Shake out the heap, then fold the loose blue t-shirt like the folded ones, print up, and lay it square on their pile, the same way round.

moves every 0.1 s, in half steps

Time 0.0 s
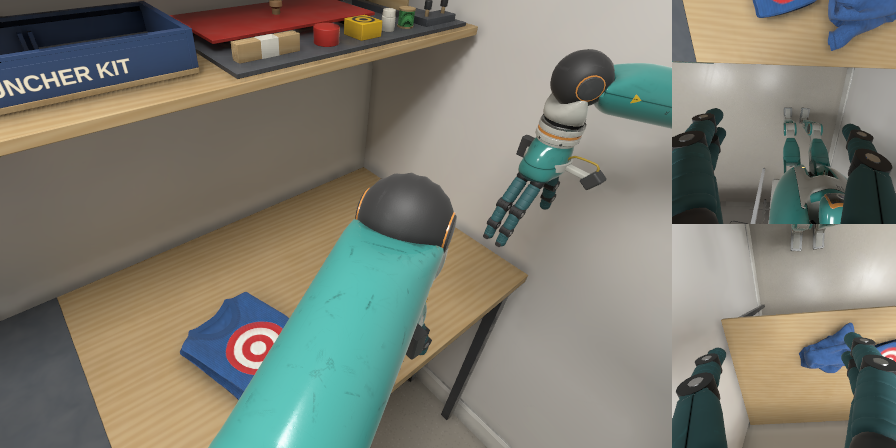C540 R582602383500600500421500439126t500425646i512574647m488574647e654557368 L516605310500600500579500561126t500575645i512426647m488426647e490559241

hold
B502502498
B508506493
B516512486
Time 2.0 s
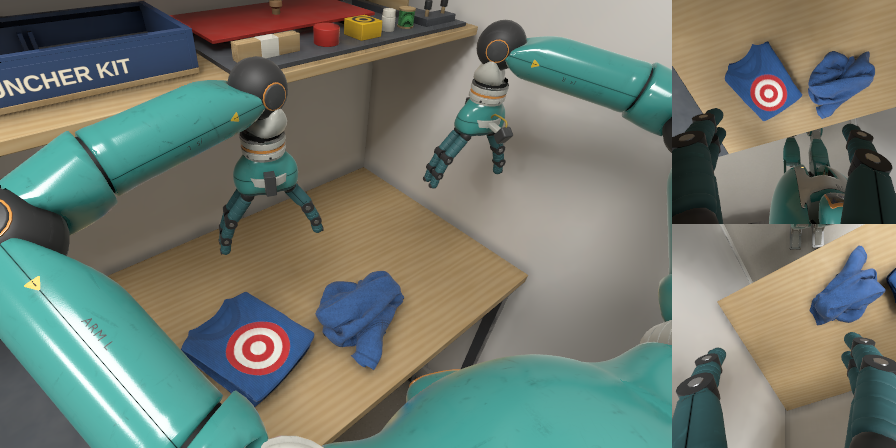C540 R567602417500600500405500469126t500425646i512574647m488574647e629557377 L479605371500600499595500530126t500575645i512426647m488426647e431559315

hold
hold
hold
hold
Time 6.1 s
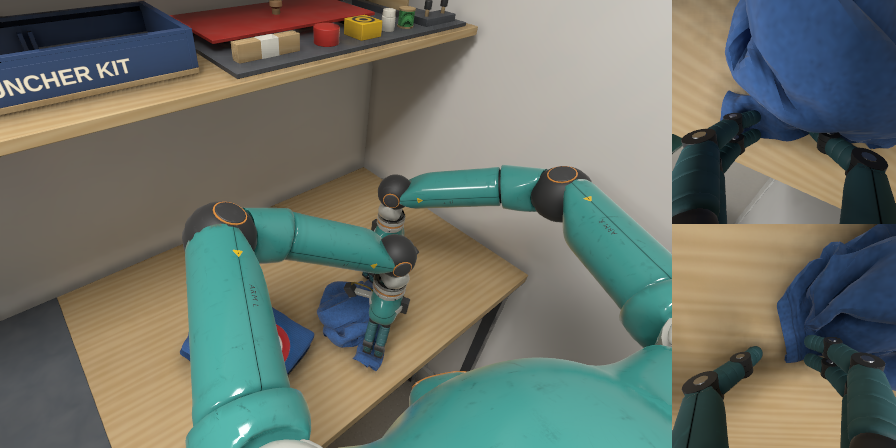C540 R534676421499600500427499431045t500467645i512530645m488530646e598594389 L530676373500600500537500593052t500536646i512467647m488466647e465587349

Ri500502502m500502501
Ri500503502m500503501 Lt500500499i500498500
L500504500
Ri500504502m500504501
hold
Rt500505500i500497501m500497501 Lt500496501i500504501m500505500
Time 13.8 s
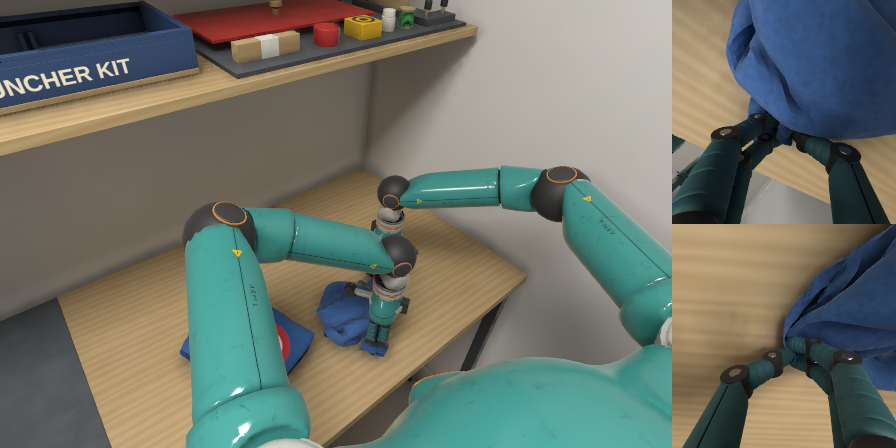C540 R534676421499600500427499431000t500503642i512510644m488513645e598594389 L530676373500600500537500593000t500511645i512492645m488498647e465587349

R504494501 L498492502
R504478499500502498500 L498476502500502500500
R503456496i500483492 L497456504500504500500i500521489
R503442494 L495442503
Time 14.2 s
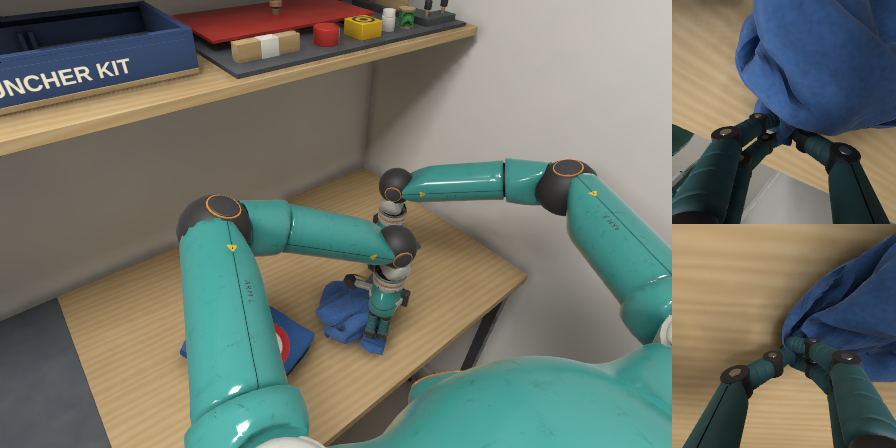C540 R535669420500600500427500432000t500503642i512509644m488511645e599591390 L529670374500600500539500592000t500510645i512492645m488498647e464584348

R503436492500502500500t500522484 L493436503500504500500
R505438493502504500500 L493438503500506500500
R505440493506504503500 L491440505506508503500
R507440493509504506500 L489440506511510508500
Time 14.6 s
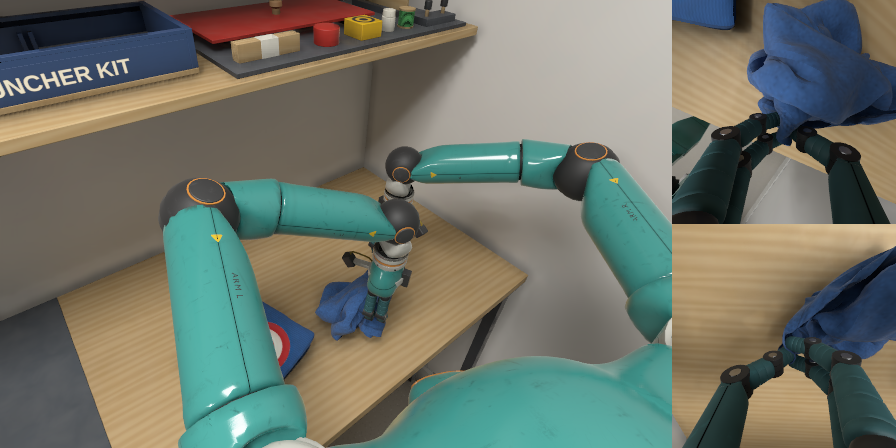C540 R536656418498600504425501434000t500503642i512509644m488511645e603583389 L527656375498600504543497590000t500510645i512492645m488498647e462576346

R509440491513504506500 L487438506513512508500
R509440491513504506500 L487440506511514508500e493450483
R511442494513504506500 L481442505511514508500
R513442494513504506500 L479442507513514508500
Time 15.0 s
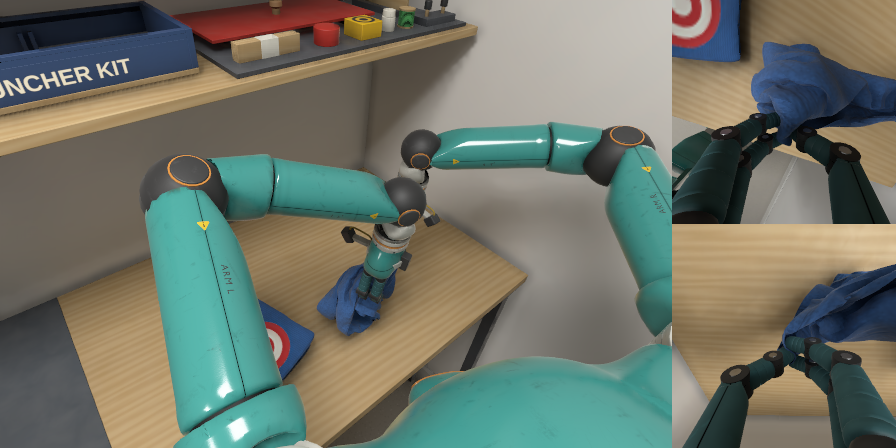C540 R538643417494599514423504436000t500503642i512509644m488511645e611575387 L523643376493599513552492585000t500510645i512493645m488498647e460566342

R513442494513504506500 L478442509513512508500
R513446494513504506500 L478444509513512508500
R511456496510502504500 L481454507511510506500
R509468497508502503500 L485468504507508505500
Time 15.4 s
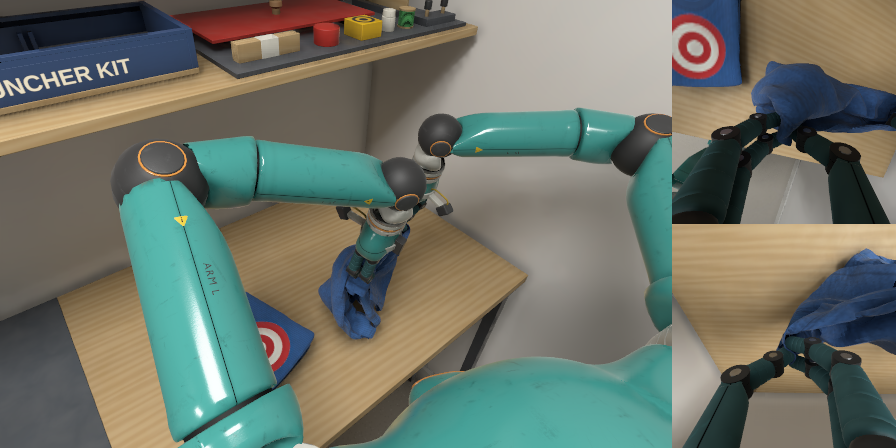C540 R541631416490597523421507439000t500504642i512509644m488511645e618568385 L519632378490597523560487579000t500510645i512493645m488498647e457559338

R504486499 L491486503
R502496500 L498496502
hold
hold
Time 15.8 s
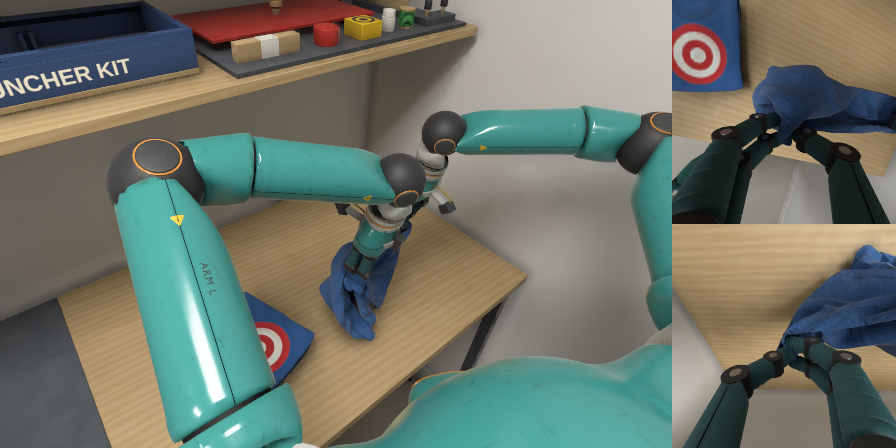C540 R541630416490597524421507439000t500504642i512509644m488511645e619567384 L518630379489597524561488578000t500510645i512493645m488498647e456557337

hold
hold
hold
R498486500506502503500 L493486503506502503500
R498468498511502508500e514480490 L487468506511506508500
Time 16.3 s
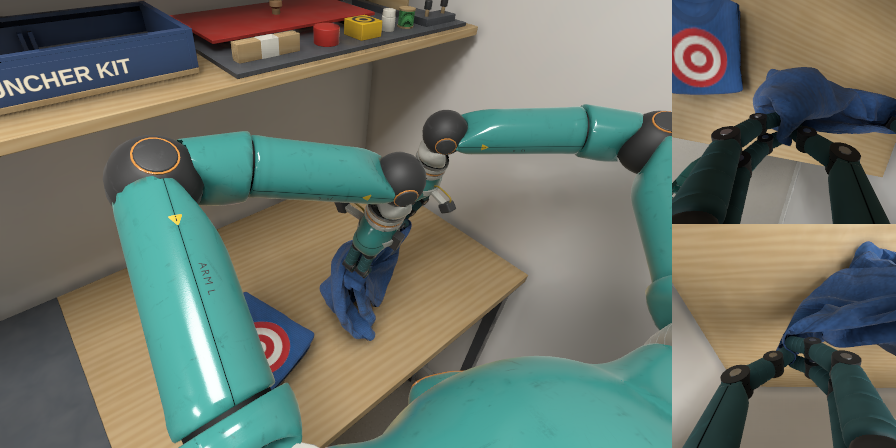C540 R541628416488596527420507440000t500504642i512509644m488511645e619567384 L517628379488596526562486577000t500510645i512493645m488498647e456557336

R499448496516504513500e527472484 L480448509516510513500
R501438496520506517500e533472481 L478438513520510515500
R499434494522506518500 L475432514523512518500
R497430495523506518500 L475430514523512518500
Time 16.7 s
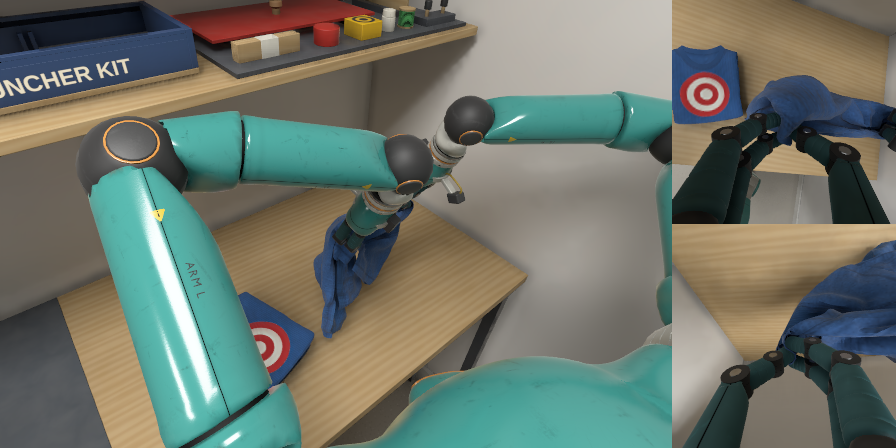C540 R541614415478588541417506444000t500504642i512509644m488511645e626561380 L512614383480588542570483569000t500510645i512493645m488498647e455549331

R497434495522506518500 L476434512522512518500
R499432496522506518500 L476432512523512518500e495466469
R499432496522506518500 L478432513523512518500e493466467
R497434495523506518500 L480434511523512518500e495470469
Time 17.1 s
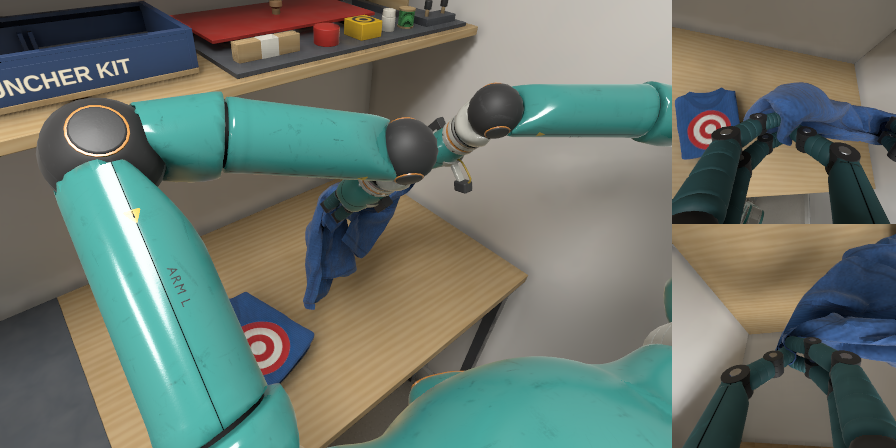C540 R540599415469577556414503449000t500504642i512509644m488511645e631556376 L507599386474577558578481559000t500510645i512493645m488498647e453542324

R497436495523504518500 L480434511523510520500
R495434495522504518500 L482432511521510520500
R497436495522504518500 L482434513521508522500
R494434497522502518500e517486484 L482434511523508522500
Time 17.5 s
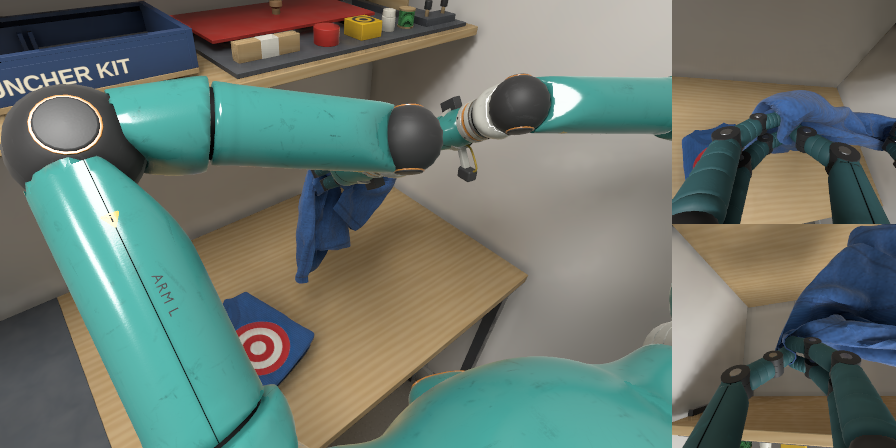C540 R539585414462562569413500451000t500504642i512509644m488511645e635554373 L503584389468562572585485551000t500510645i512493645m488498647e453537319

R494436497521500520500e513486484 L484436512523508522500
R494436497523500520500 L484436510521506522500
R494434497523502518500 L486434510521506522500
R494440499522502518500 L486440510521508522500
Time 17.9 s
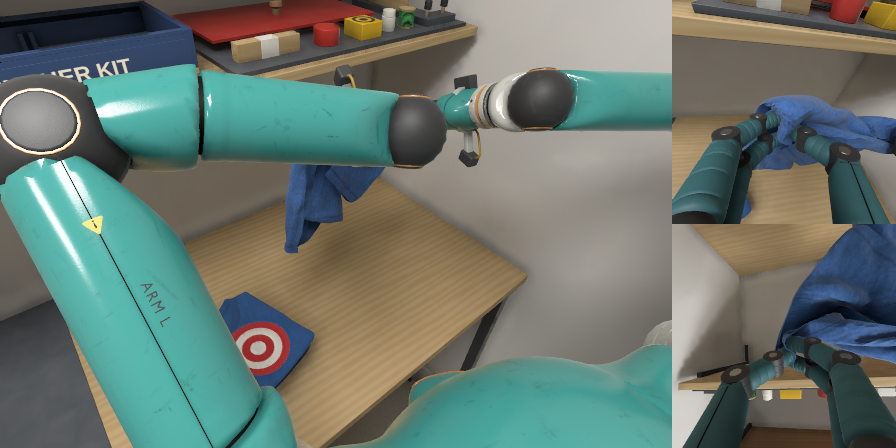C540 R537570413455543578412496452000t500504642i512509644m488511645e637552371 L500570391464544582589491544000t500510645i512493645m488498647e452534314

R494450499518500515500 L489450508518506517500e499486480
R496464499512500512500e503510505 L491464505512504512500
R498480500e501510506 L497482504507502507500
Re499508506 L500496502
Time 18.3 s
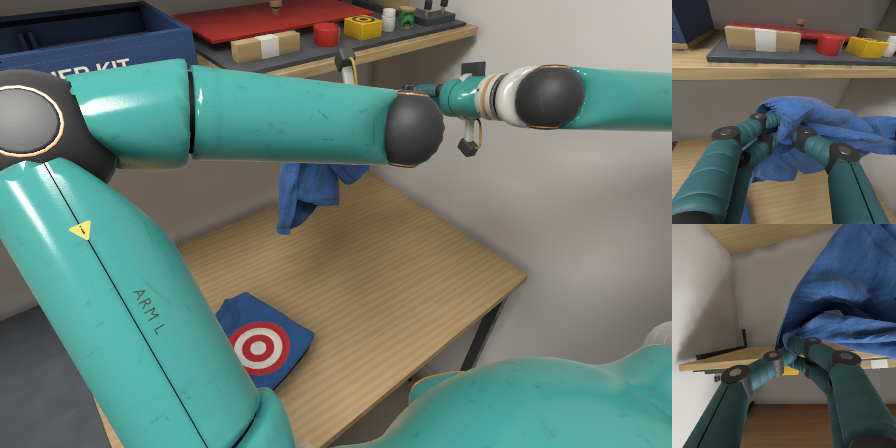C540 R537563413452534581413493452000t500504642i512509644m488511645e638553371 L498563393463534586591495541000t500510645i512493645m488498647e452532311

hold
hold
hold
hold
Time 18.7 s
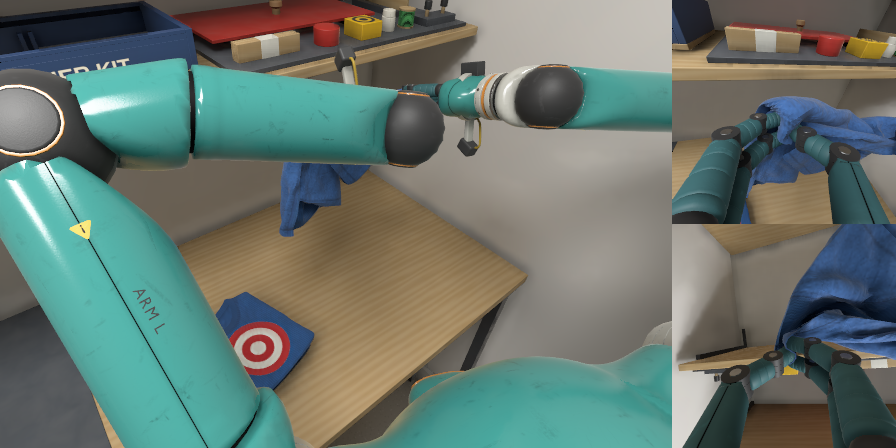C540 R537563413452534581413493452000t500504642i512509644m488511645e638553371 L498563393463534586591495541000t500510645i512493645m488498647e452532311

hold
hold
hold
hold
hold
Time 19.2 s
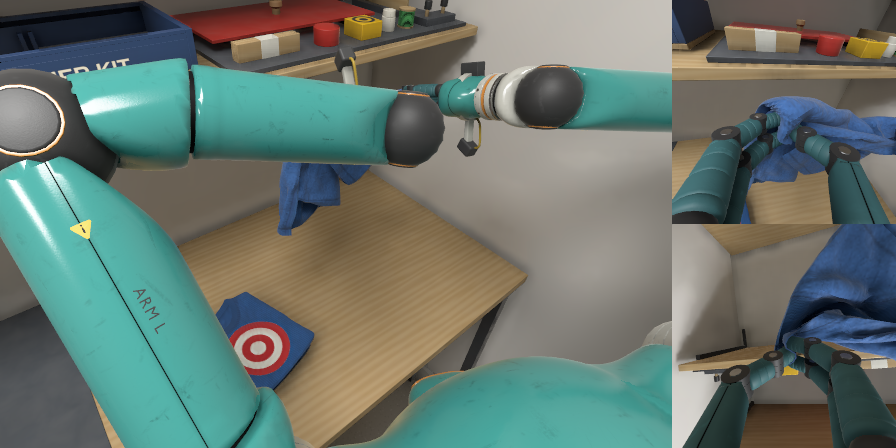C540 R537563413452534581413493452000t500504642i512509644m488511645e638553371 L498563393463534586591495541000t500510645i512493645m488498647e452532311

hold
hold
hold
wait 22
R509616481522486463500e508528511 L509616481
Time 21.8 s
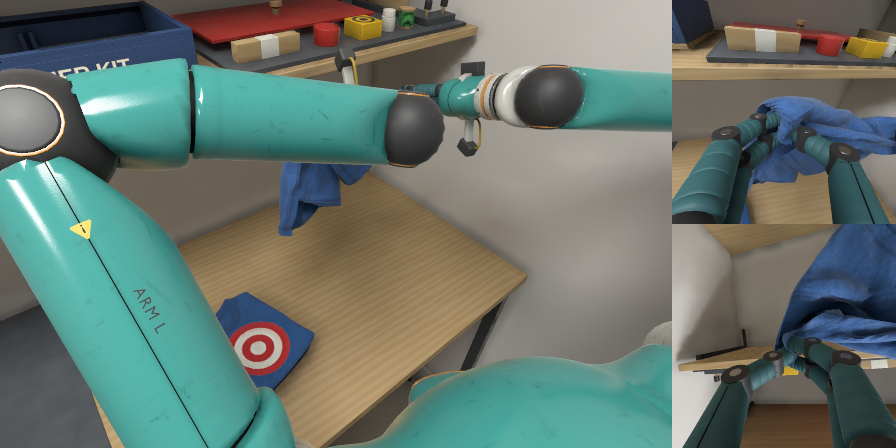C540 R537563413452534581413493452000t500504642i512509644m488511645e638553371 L498563393463534586591495541000t500510645i512493645m488498647e452532311

R520720463541472432500e510562528 L520718463
R517676468531476448500e500556526 L515676470
R506548487511490482500i500484492e499514506 L506548491
R492402513503500494500 L490402513
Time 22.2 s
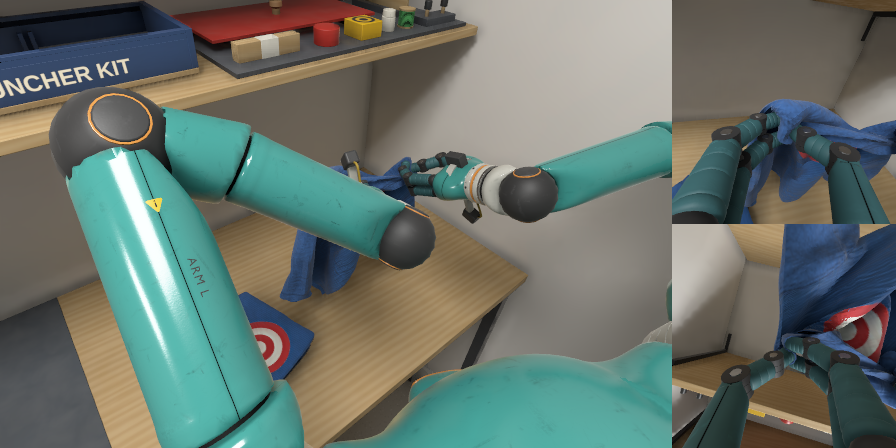C540 R539594408452534581425532442000t500504641i512508644m488511645e639562375 L501594388463534587591495541000t500510645i512493645m488498647e456540324

R480294535e496420461 L479294531e468444410
R481314527e492430464 L482314525e480452424
R493422509498498502500 L492424511
R509578495498500500500 L507574495
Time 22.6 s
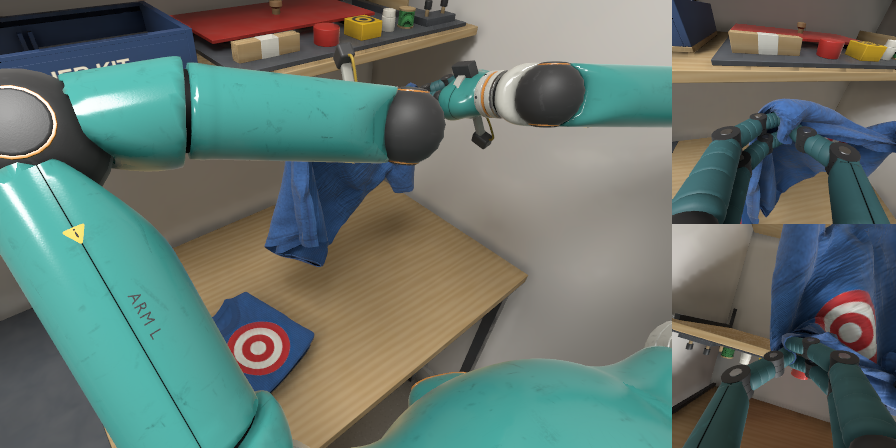C540 R536562412453534581425532442000t500504641i512508644m488511645e638550369 L498562392463535586591495541000t500510645i512493645m488498647e452532311

R520696475e511568534 L518692475e522546576
R519700467e502572537 L517700468e534556590
R510598475 L509600479e522532550
R496460501 L497460504e493484479
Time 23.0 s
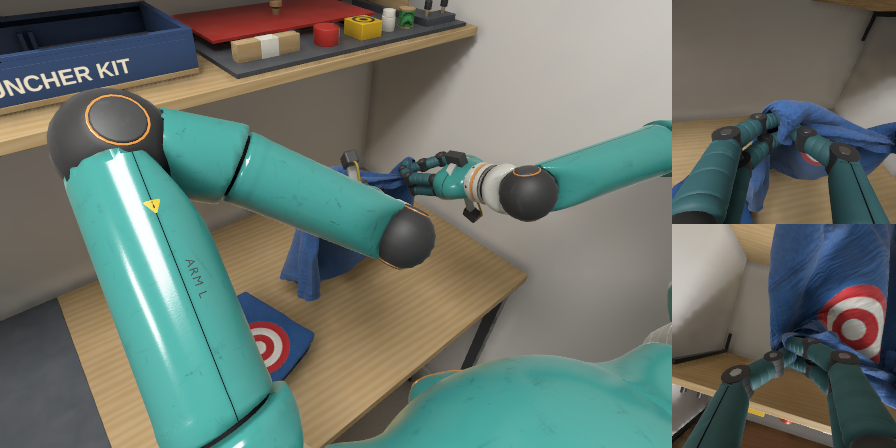C540 R540594408453534581424532443000t500504641i512508644m488511645e639562375 L501595387463534587591495541000t500510645i512493645m488498647e456540325

R483332530e502434464 L484330526e470448418
R481290533e494424461 L481290531e473446413
R490374515e493456479 L489374517e487472453
R502512500e502504500 L500510502e498502502
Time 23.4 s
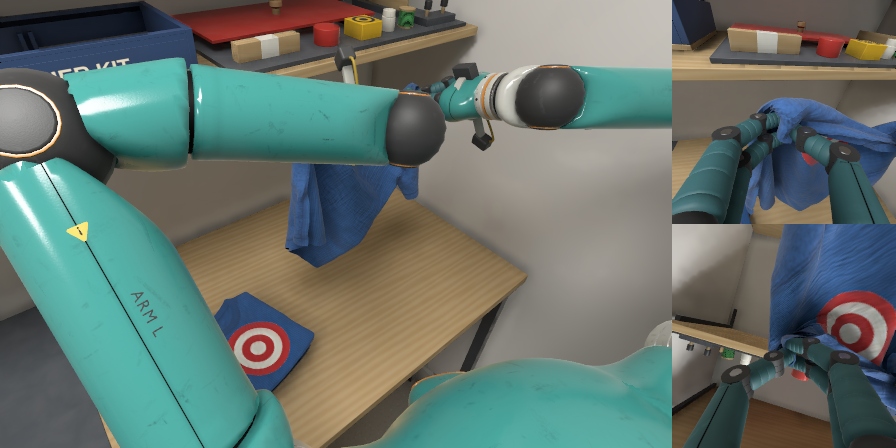C540 R536562412453534581425532443000t500504641i512508644m488511645e638550369 L498562392463534586591495541000t500510645i512493645m488498647e452531311

R515652484e510552526 L513650484e514534555
R519716469e504580541 L519714469e532556592
R513644472e501554531 L514642474
R502522490 L501520492
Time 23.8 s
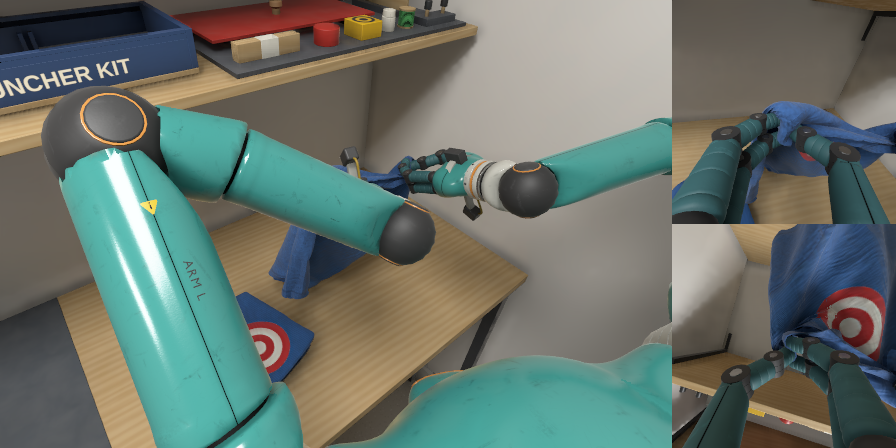C540 R539594408453534581425532443000t500504641i512508644m488511645e639562375 L501594388463534586591495541000t500510645i512493645m488498647e456540324

R489378518 L487376516
R480288535e498422459 L481288533e468444408
R484332524e493436467 L484332524e484458433
R495438507 L494438509
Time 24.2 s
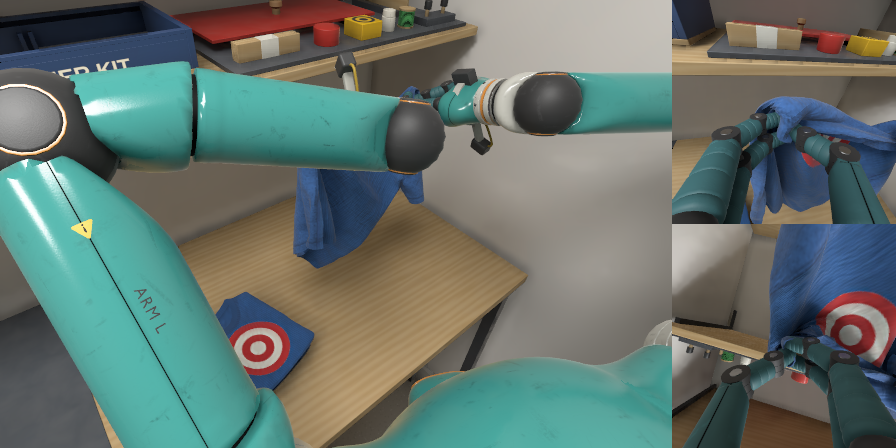C540 R536562412453534581424532443000t500504641i512508644m488511645e638550369 L498563392463534586591495541000t500510645i512493645m488498647e452531311

hold
hold
L500498498
Rm500477489
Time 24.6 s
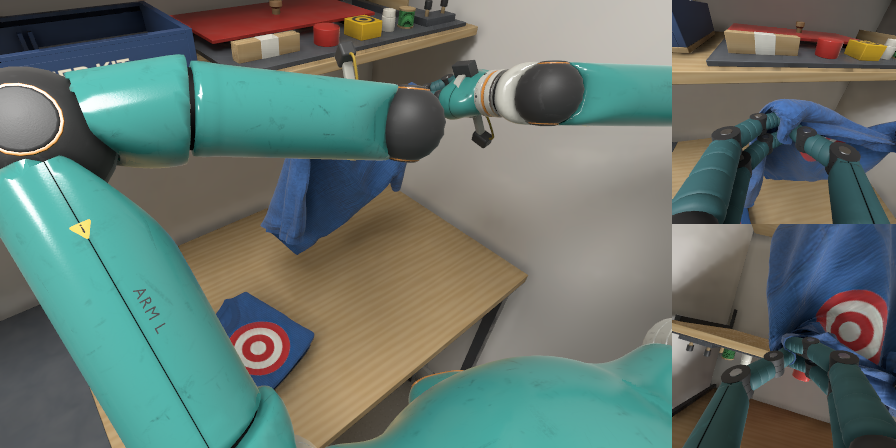C540 R537562413453534581425532443000t500504641i512508644m488511645e638550369 L498562393463534586591495541000t500510645i512493645m488498647e452532311

hold
R500502502
R500502502 L500502502
R500502502 L500502502
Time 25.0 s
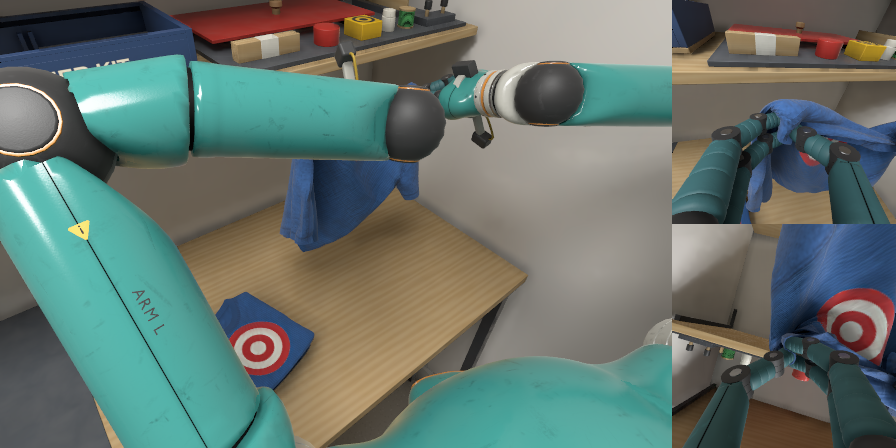C540 R536562413453534581425532443000t500504641i512508644m488512645e638550369 L498562393463534586591495541000t500510645i512493645m488498647e452532311

R500502502
hold
hold
hold
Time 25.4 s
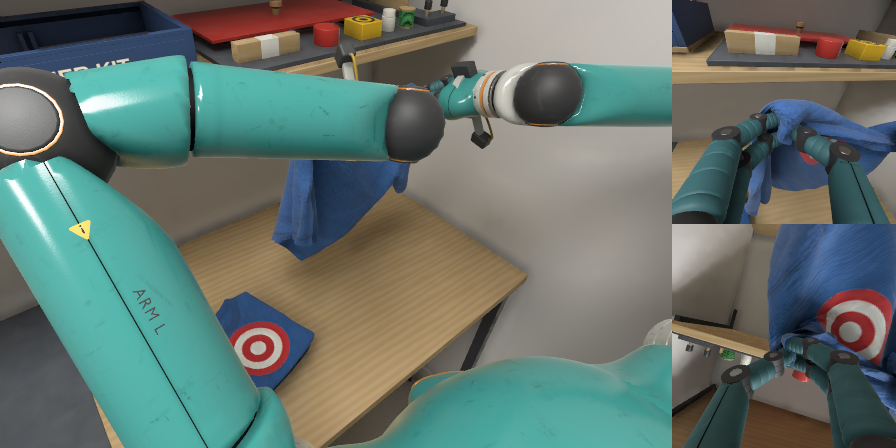C540 R536562414453534581425532443000t500504641i512508644m488512645e638550369 L498562393463534586591495541000t500510645i512493645m488498647e452532311

hold
hold
hold
hold
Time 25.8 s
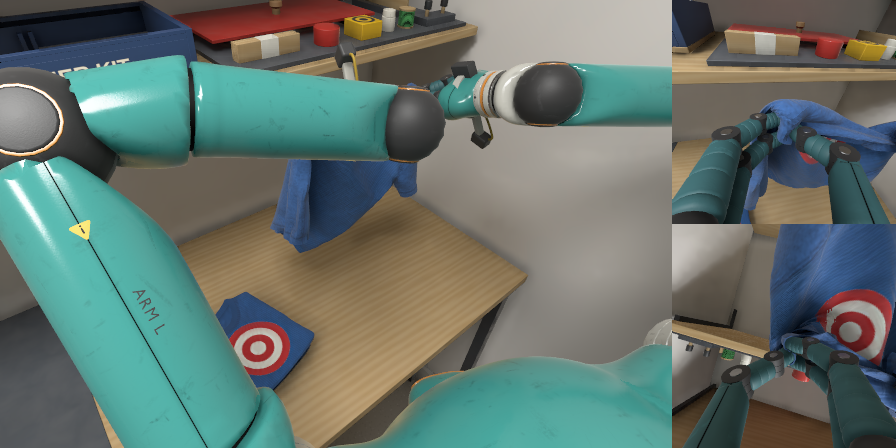C540 R536562414453534581425532443000t500504641i512508644m488512646e638550369 L498562393463534586591495541000t500510645i512493645m488498647e452532311

hold
hold
hold
hold
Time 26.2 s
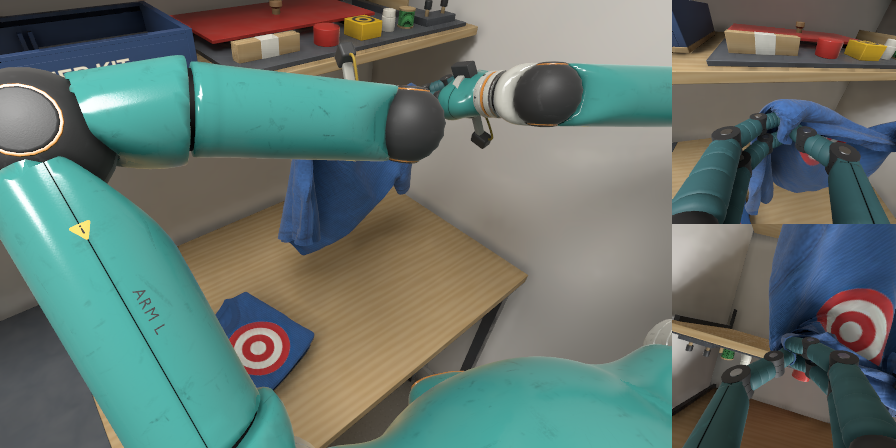C540 R536562413453534581425532443000t500504641i512508644m488512646e638550369 L498562393463534586591495541000t500510645i512493645m488498647e452532311

hold
hold
hold
hold
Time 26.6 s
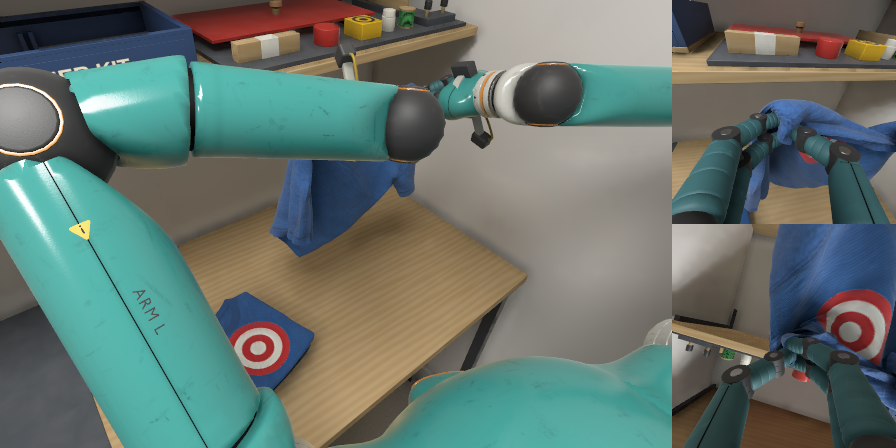C540 R536562414453534581425532443000t500505641i512507644m488512646e638550369 L498562393463534586591495541000t500510645i512493645m488498647e452532311

hold
hold
Rt500521485
hold
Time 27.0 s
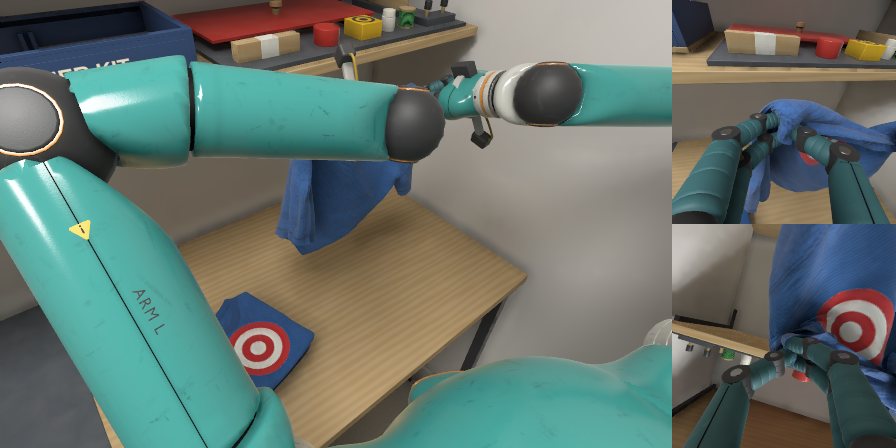C540 R536562414453534581425532443000t500505641i512508644m488512646e638550369 L498562393463534586591495541000t500510645i512493645m488498647e452532311

hold
Ri500484492
hold
Rm500476488
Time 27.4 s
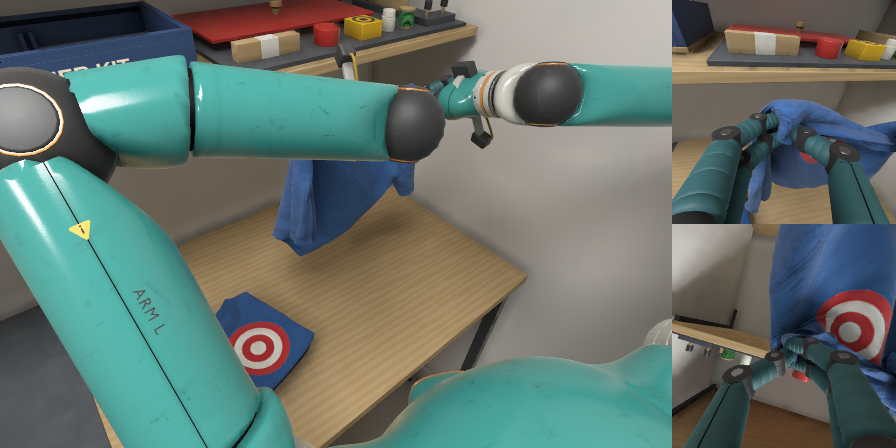C540 R536562414453534581425532443000t500505641i512508644m488512646e638550369 L498562393463534586591495541000t500510645i512493645m488498647e452532311

hold
hold
hold
Rm500476488
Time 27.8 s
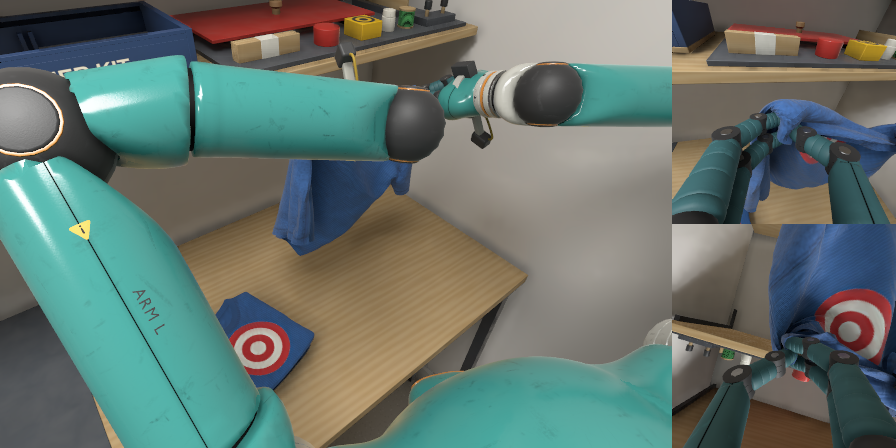C540 R536562414453534581425532443000t500506641i512508644m488512646e638550369 L498562393463534586591495541000t500510645i512493645m488498647e452532311

hold
hold
hold
hold
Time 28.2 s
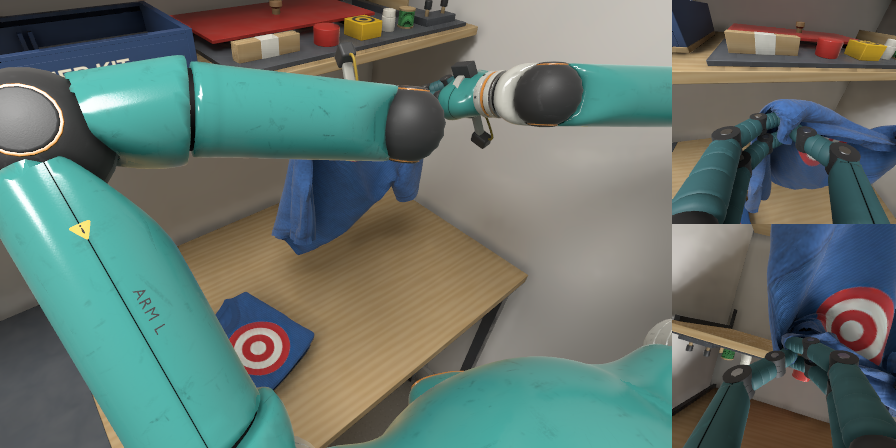C540 R536562414453534581424532443000t500506641i512508644m488511646e638550369 L498562393463534586591495541000t500510645i512493645m488498647e452532311

hold
hold
hold
Rt500521485
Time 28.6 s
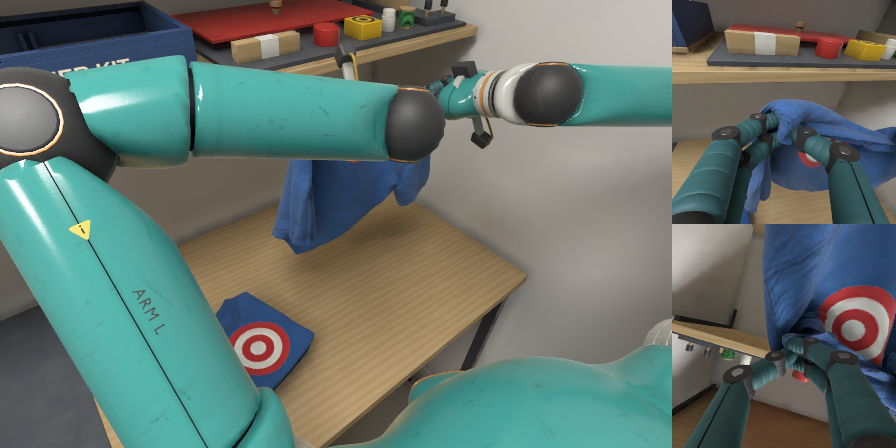C540 R536562414453534581425532443000t500506641i512508644m488510646e638550369 L498562393463534586591495541000t500510645i512493645m488498647e452532311

hold
hold
Ri500483491m500477488
hold
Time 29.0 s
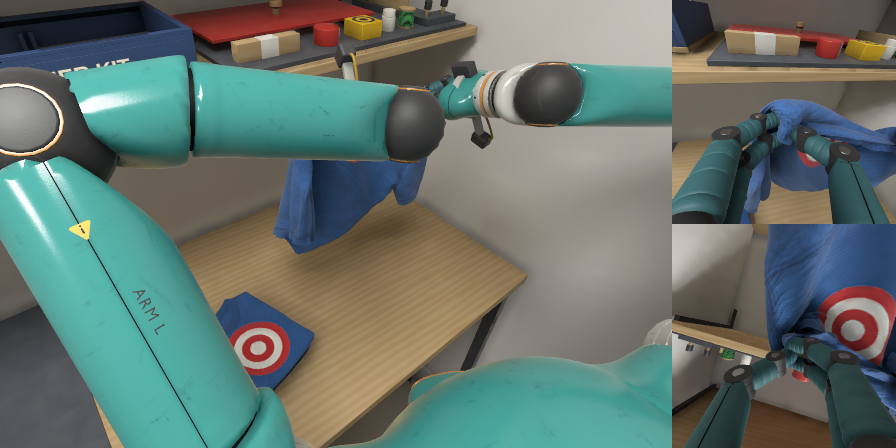C540 R536562414453534581425532443000t500506641i512508644m488510646e638550369 L498562393463534586591495541000t500510645i512493645m488498647e452532311

Rt500521484
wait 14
Lt500472483i500519490m500522486
Lt500490494i500502498m500503496
Lt500520501i500475502m500476501
Lt500538501i500467502m500460501
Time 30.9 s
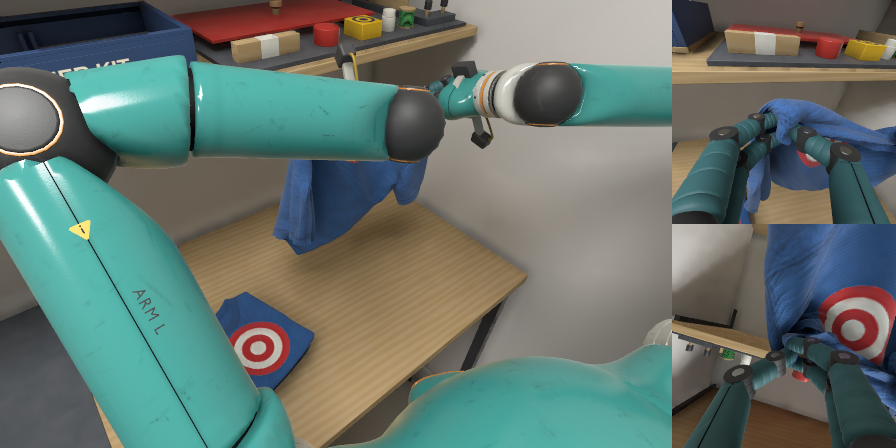C540 R536562414453534581425532443000t500506641i512508644m488509645e638550369 L498562393463534586591495541003t500511644i512488646m488494646e452532311

Lt500541501i500460500m500460501
Lt500525500i500476500m500471499
Lt500509499i500488499
Lt500501500m500494499
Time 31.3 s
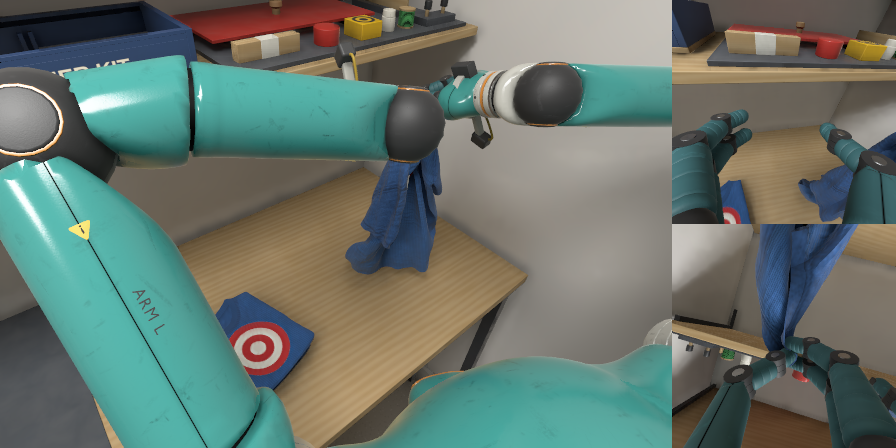C540 R536562414453534581425532443000t500506641i512508644m488509645e638550369 L498562393463534586591495541078t500549645i512453647m488454647e452532311

hold
hold
hold
hold
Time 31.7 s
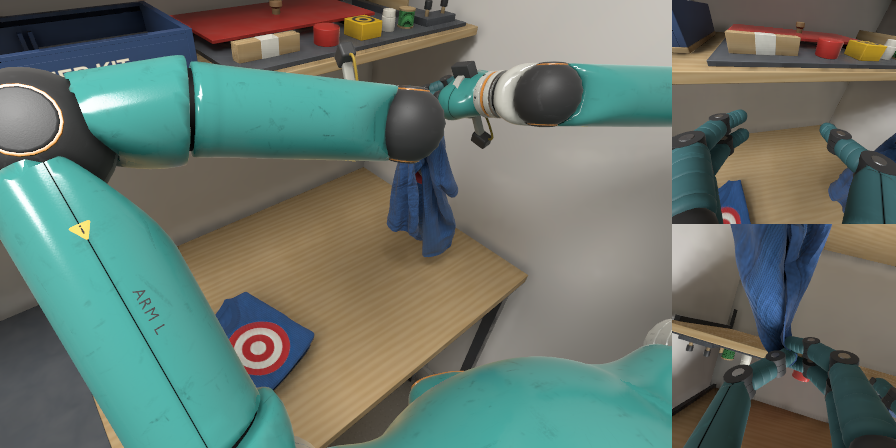C540 R536562414453534581425532443000t500506641i512508644m488509645e638550369 L498562393463534586591495541079t500549646i512452646m488453646e452532311

Li500501500
hold
L497504495498502500500
L489512482496508499500
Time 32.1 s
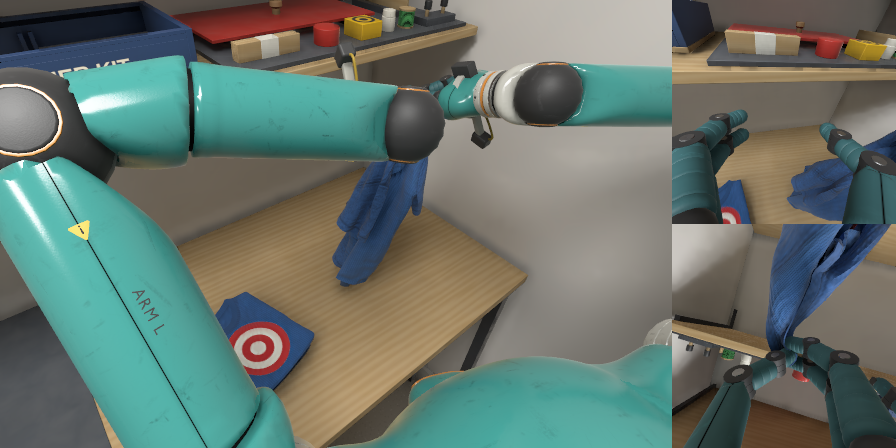C540 R537562414453534581425532443000t500506641i512508644m488509645e638550369 L498563392463535586591495540079t500549646i512452646m488453646e451532310

R500500500 L481522467494514499500
L475534455492520499500
L473542451492524501500
L477546456500528502500
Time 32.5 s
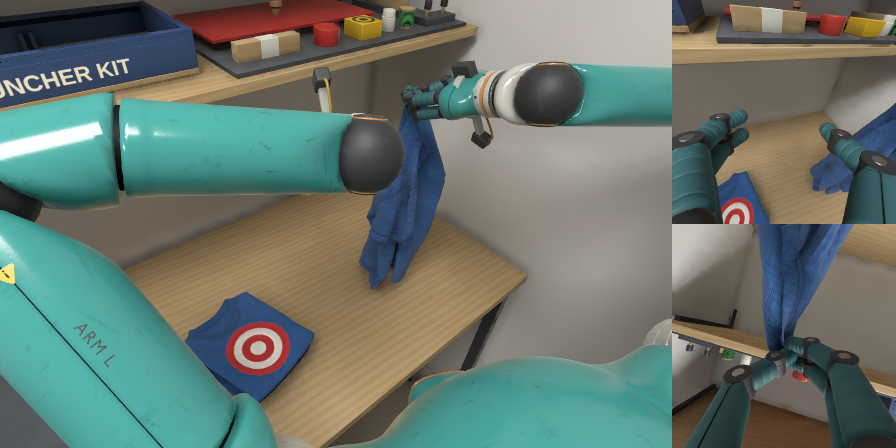C540 R536562414453534581425532443000t500506641i512508644m488509645e638550369 L493569384476539589596497527079t500549646i512453646m488453646e439537301

L482542463506528503500e438542444
L490532474506522503500e459528453
L498516488
L500506498
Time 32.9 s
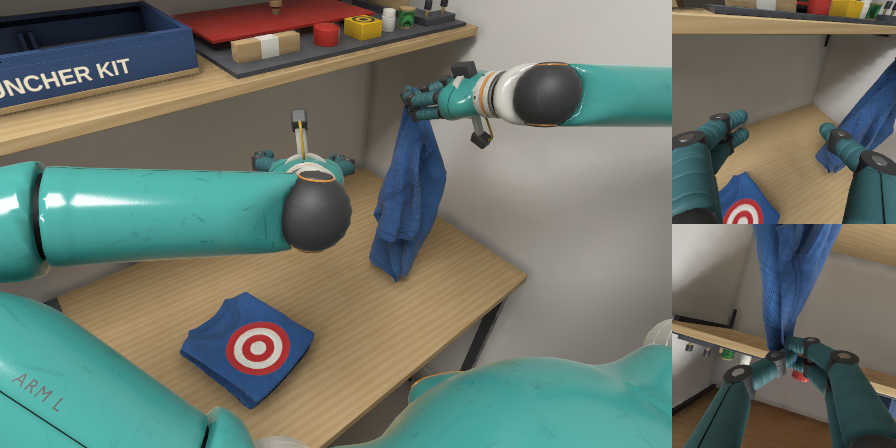C540 R536562413453534581425532443000t500506641i512508644m488509645e638550369 L491576378489536593599498512079t500549646i512453646m488453646e430543292

hold
hold
hold
hold
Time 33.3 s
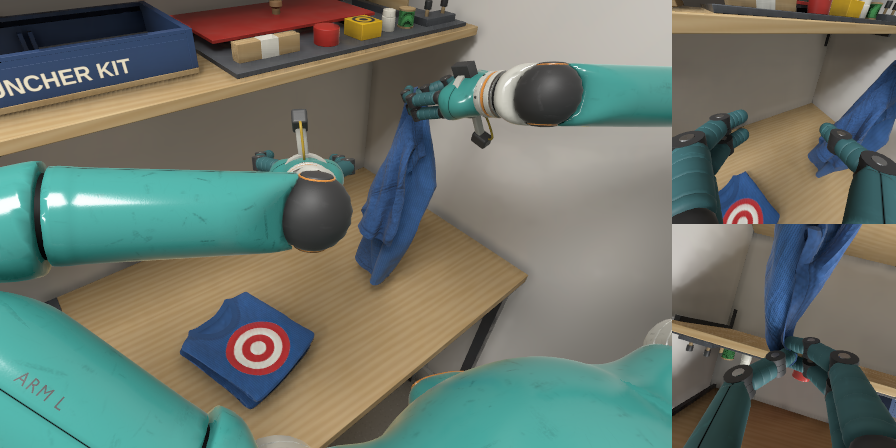C540 R536562414453534581425532443000t500506641i512508644m488509645e638550369 L491576378489536593599498512079t500549646i512453646m488453646e430543292

hold
L502498500500502500500
hold
hold
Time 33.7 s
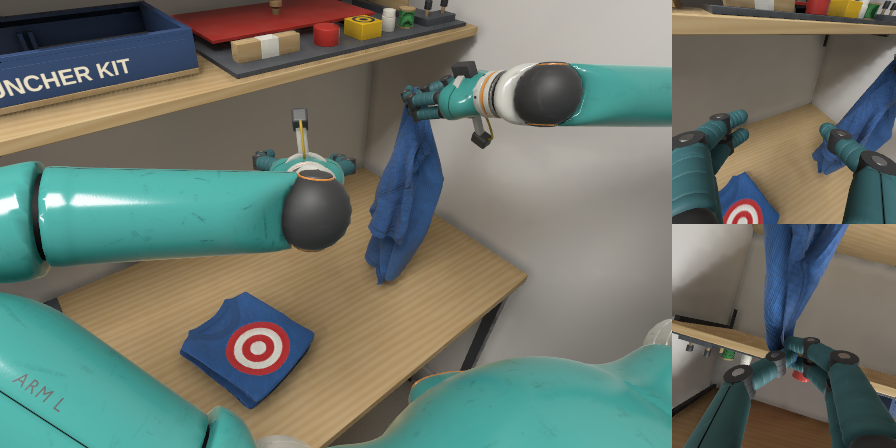C540 R537562414453534581425532443000t500506641i512508644m488509645e638550369 L491576378490536593599498512079t500549646i512453646m488453646e430543292

hold
hold
hold
hold
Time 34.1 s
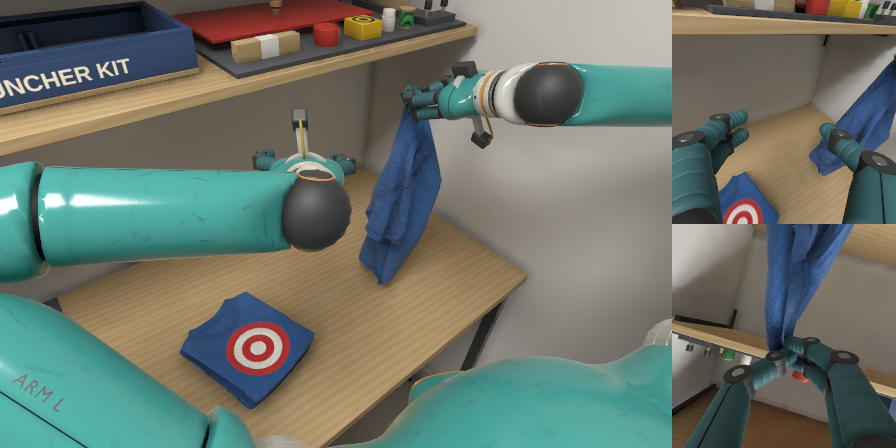C540 R537562414453534581425532443000t500506641i512508644m488509645e638550369 L491576378490536593599498512079t500549646i512453646m488453646e430543292

hold
hold
hold
hold
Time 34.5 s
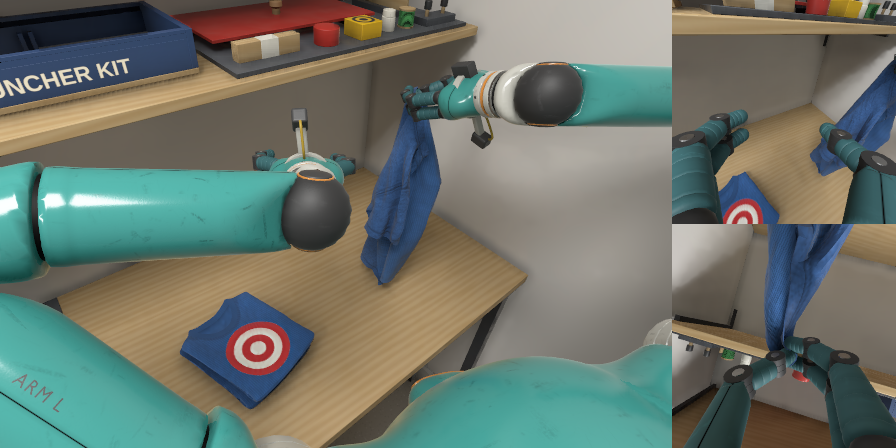C540 R537562414453534581425532443000t500506641i512508644m488509645e638550369 L491576378490536593599498512079t500549646i512453646m488453646e430543292

hold
hold
hold
hold
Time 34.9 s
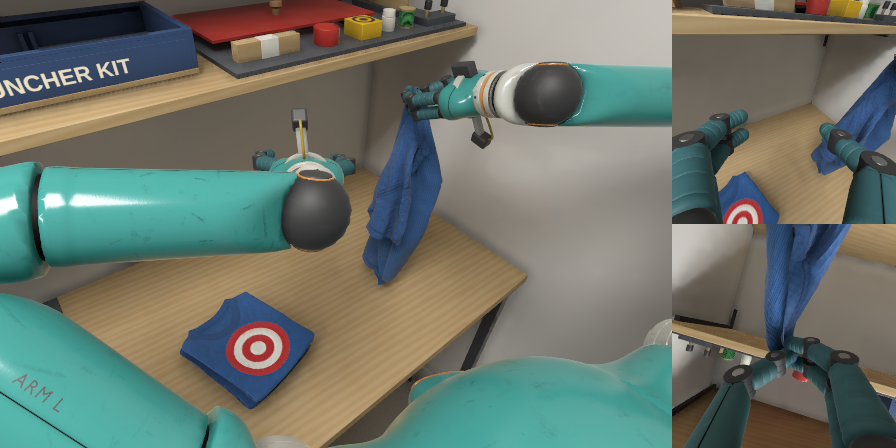C540 R537562414453534581425532443000t500506641i512508644m488509645e638550369 L491576378490536593599498512079t500549646i512453646m488453646e430543292

hold
hold
hold
hold
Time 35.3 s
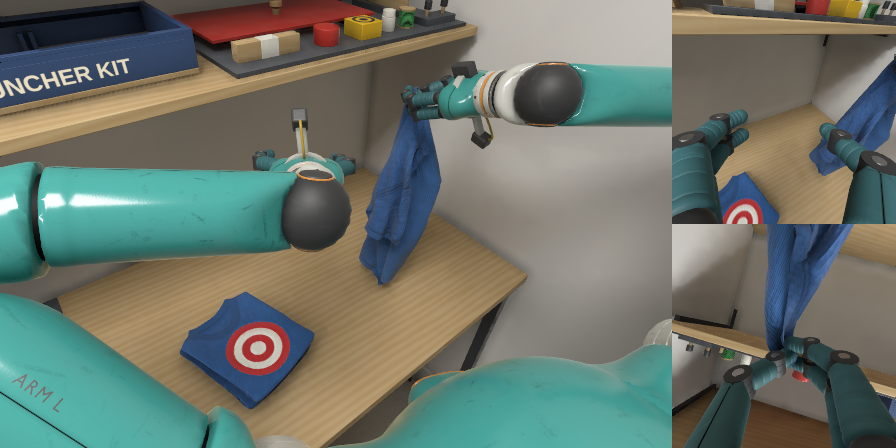C540 R537562414453534581425532443000t500506641i512508644m488509645e638550369 L491576378490536593599498512079t500549646i512453646m488453646e430543292

L508506503500504500500t500498500i500503500m500503500e521466481
L507510505500506500500t500489500i500511500m500511500e539438460
L505508505502506500500t500489500i500512500m500512500e537444459
L503510507500506500500t500490500i500511500m500511500e526464476
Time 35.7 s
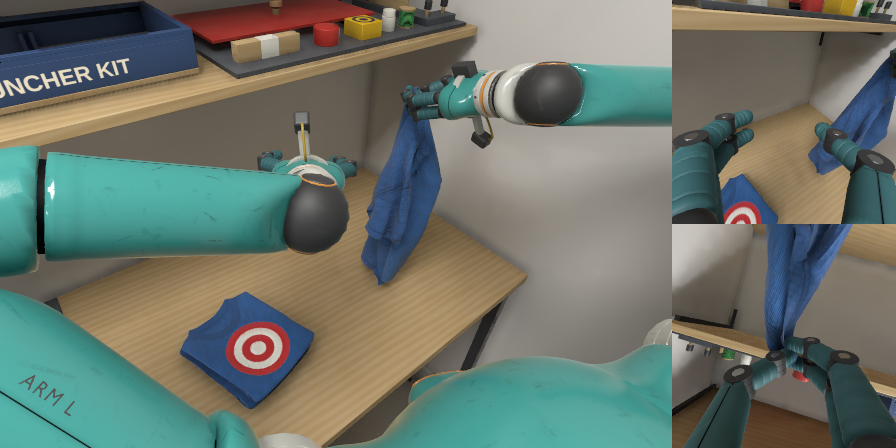C540 R537562414453534581425532443000t500506641i512508644m488509645e638550369 L493577379493535593600498508063t500541646i512460647m488460646e436534286

L508522515500514500500t500496500i500505500m500505500e517480493
L520534525504524501500t500496500i500503500m500504500e515486506
L528548529504530501500t500496500i500503500m500503500e500508526
L532550527504532503500t500488498i500509499m500509499e475540541
